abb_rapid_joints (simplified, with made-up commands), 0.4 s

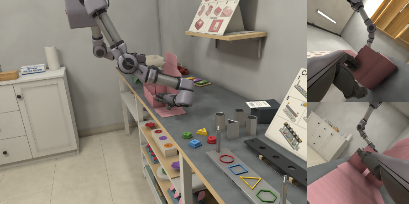R joints 15 10 53 72 -99 -119, 352 -163 797, -10 51 -85, -22 83 52, 29, tips 56 104 74, 30 142 97, 5 153 102, -20 145 98, -44 120 87. L joints -6 24 80 114 -78 -115, 364 189 890, 32 -70 -64, -3 67 -74, 57, tips 15 -11 124, 24 -83 125, 5 -83 125, -14 -83 122, -36 -83 109. Torso joints 598. Base. Camera 49 -1466 1318, 17 93 -33, 98 -21 -8
T_ROB_R: MoveAbsJ [15.3,9.8,52.7,72.4,-99.2,-119.3], v10, fine, tool0;
T_ROB_R: g_MoveTo 28.8;
T_ROB_R: Set_thumb [55.7,104.0,74.2];
T_ROB_R: Set_index [30.2,142.2,97.4];
T_ROB_R: Set_middle [5.0,153.3,102.1];
T_ROB_R: Set_ring [-20.1,144.9,97.6];
T_ROB_R: Set_little [-43.8,119.9,87.0];
T_ROB_L: MoveAbsJ [-5.7,24.5,80.0,114.5,-78.0,-115.4], v10, fine, tool0;
T_ROB_L: g_MoveTo 57.1;
T_ROB_L: Set_thumb [15.2,-10.8,124.4];
T_ROB_L: Set_index [23.8,-83.1,125.4];
T_ROB_L: Set_middle [5.0,-82.6,125.2];
T_ROB_L: Set_ring [-14.0,-83.3,121.7];
T_ROB_L: Set_little [-35.6,-83.1,109.2];
Set_torso [598.4];
Set_base [0.0,0.0,0.0];

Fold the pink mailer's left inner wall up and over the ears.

T_ROB_R: MoveAbsJ [15.1,9.5,52.6,71.0,-98.5,-119.0], v20, fine, tool0;
T_ROB_R: g_MoveTo 25.2;
T_ROB_R: Set_index [29.1,134.8,105.7];
T_ROB_R: Set_middle [5.0,153.4,102.0];
T_ROB_R: Set_ring [-20.1,145.3,96.8];
T_ROB_R: Set_little [-43.2,117.6,89.9];
T_ROB_L: MoveAbsJ [-10.6,19.9,82.2,122.5,-71.3,-126.3], v150, fine, tool0;
T_ROB_L: g_MoveTo 57.5;
T_ROB_L: Set_thumb [15.4,-10.8,124.5];
T_ROB_L: Set_index [23.7,-83.3,125.4];
T_ROB_L: Set_middle [5.0,-83.3,125.2];
T_ROB_L: Set_ring [-14.5,-83.1,121.7];
T_ROB_L: Set_little [-35.9,-83.0,109.4];
Set_base [0.0,-0.1,0.0];
